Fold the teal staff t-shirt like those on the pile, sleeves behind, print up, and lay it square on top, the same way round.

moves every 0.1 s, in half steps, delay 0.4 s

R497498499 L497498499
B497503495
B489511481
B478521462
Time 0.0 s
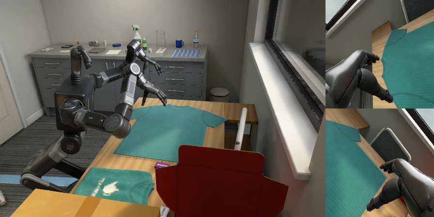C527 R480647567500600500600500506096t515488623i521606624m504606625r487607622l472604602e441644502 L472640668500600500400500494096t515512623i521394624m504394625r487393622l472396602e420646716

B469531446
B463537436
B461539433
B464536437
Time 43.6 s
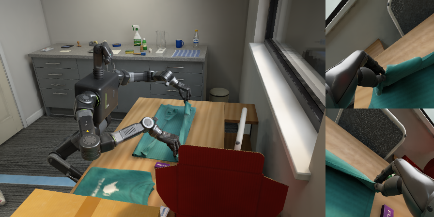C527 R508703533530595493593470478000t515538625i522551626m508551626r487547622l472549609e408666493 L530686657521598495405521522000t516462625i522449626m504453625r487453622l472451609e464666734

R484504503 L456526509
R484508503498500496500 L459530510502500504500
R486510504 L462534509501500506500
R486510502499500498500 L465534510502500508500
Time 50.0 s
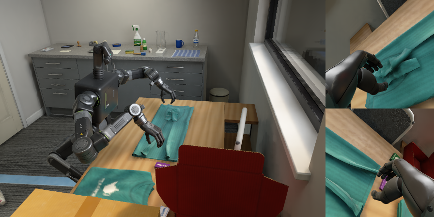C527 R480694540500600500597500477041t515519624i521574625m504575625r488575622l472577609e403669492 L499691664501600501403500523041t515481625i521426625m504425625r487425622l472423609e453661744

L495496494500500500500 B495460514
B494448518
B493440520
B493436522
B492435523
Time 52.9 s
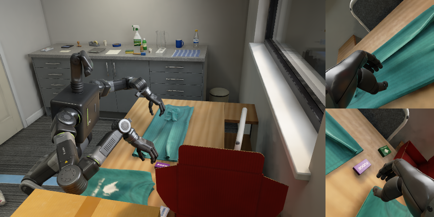C527 R471692505500600500600500502030t516526624i521571625m504572625r488573622l472575609e405669442 L482690615500600500404500530037t515479625i521427625m504427625r488427622l472425609e430665691

R481496540502476499500 L526496433498538501500
R483496539502476499500 L526494433500538500500
R481496540500474500500 L528494432499540498500
R481496540500474500500 L525496431499540498500
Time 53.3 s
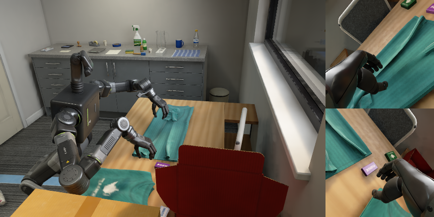C527 R469692511500600500599500514036t515521624i521573626m504573625r488573622l472575609e406669443 L486689605500600500411500546037t515479625i521427625m504427625r488427622l472425609e436667686

R482496541500474500500 L525498431497540499500
R482498541500474500500 L523498430500540500500
R483498543500474500500 L521498431500540500500
R484500542500474500500 L518500430500540500500
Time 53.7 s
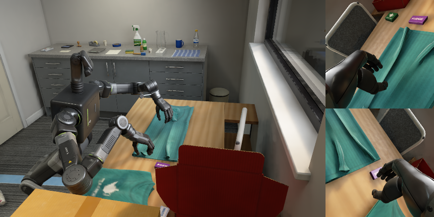C527 R465691519500600500595500532037t515521624i521573626m504573625r488573622l472575609e410670445 L493689591500600500428500570037t515479625i521427625m504427625r488427622l472425609e447669673

R484500542500474500500 L517502431497538499500
R486504542500474500500 L517506433497538499500e529494438
R485508540502474499500 L516508435499538498500
R487512539502474499500 L515512438499536498500
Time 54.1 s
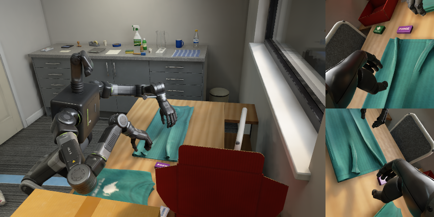C527 R462691527500600500588500548037t515521624i521573626m504573625r488573622l472575609e414672448 L497689578499600500449499586037t515479625i521427625m504427625r488427622l472425609e454669661

R487514539500476500500 L514518439500536500500
R489516538500478500500 L513520441500534500500
R488518536500478500500 L512522444499532498500
R489518534500478500500 L509522447499530498500
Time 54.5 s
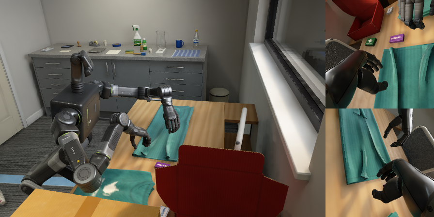C527 R460692534500600500580500560037t515521624i521573626m504573625r488573622l472575609e417673450 L501690566500600500470500595037t515479625i521427625m504427625r488427622l472425609e459668652

R488518532500478500500 L508522450499528498500
R490518531500480500500 L506522455500526500500
R491518528500482500500 L506522460500524500500
R494516525500486500500 L506518464500522500500
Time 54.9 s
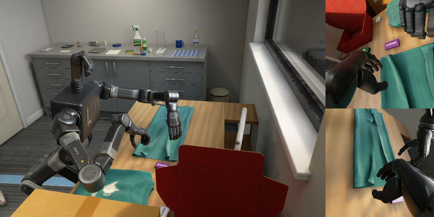C527 R458696541500600500568500573037t515521624i521573626m504573625r488573622l472575609e420677454 L504695553500600500494500600037t515479625i521427625m504427625r488427622l472425609e462669636

R495514522500488500500 L505516467499520498500
R494510520502488499500 L503514472499516498500
R495508518500490500500 L501512478499514498500
R496506511500494500500
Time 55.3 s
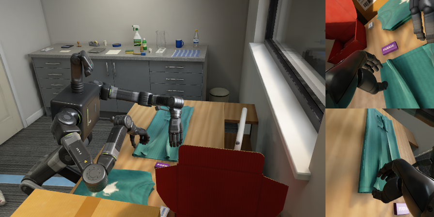C527 R456700546500600500558500581037t515521624i521573626m504573625r488573622l472575609e422679457 L505699545499600500512500599037t515479625i521427625m504427625r488427622l472425609e463668624

L498500496500504500500
hold
hold
hold
